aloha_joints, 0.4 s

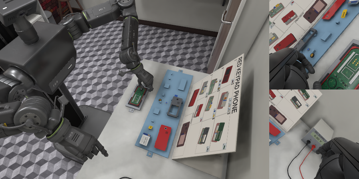R joints -13 122 26 120 95 -56 49, 474 -287 239, 0 0 -100, 100 0 0, 61, tips 13 -11 103, 13 89 104, 5 37 63, -9 34 56, -18 33 50. L joints 106 46 -120 122 50 -56 80, 495 130 35, -1 1 -100, -98 22 1, 9, tips 14 -24 91, 15 -55 92, 5 -37 62, -8 -34 55, -17 -33 50. Torso joints 611. Camera 702 -399 760, -28 55 -78, 93 37 -7
[1.850, 0.803, -2.103, 2.132, 0.880, -0.969, 1.392, 0.11, 0.014, -0.024, 0.091, 0.015, -0.055, 0.092, 0.005, -0.037, 0.062, -0.008, -0.034, 0.055, -0.017, -0.033, 0.050, -0.223, 2.130, 0.457, 2.094, 1.663, -0.982, 0.852, 0.76, 0.013, -0.011, 0.103, 0.013, 0.089, 0.104, 0.005, 0.037, 0.063, -0.009, 0.034, 0.056, -0.018, 0.033, 0.050, 0.611]

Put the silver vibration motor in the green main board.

[1.779, 0.651, -2.055, 1.577, 1.689, -0.577, 0.083, 0.12, 0.014, -0.024, 0.091, 0.015, -0.056, 0.092, 0.005, -0.037, 0.061, -0.008, -0.034, 0.055, -0.017, -0.033, 0.050, -0.222, 2.131, 0.458, 2.093, 1.664, -0.983, 0.851, 0.76, 0.013, -0.010, 0.103, 0.012, 0.089, 0.104, 0.005, 0.036, 0.063, -0.009, 0.034, 0.056, -0.017, 0.033, 0.050, 0.611]
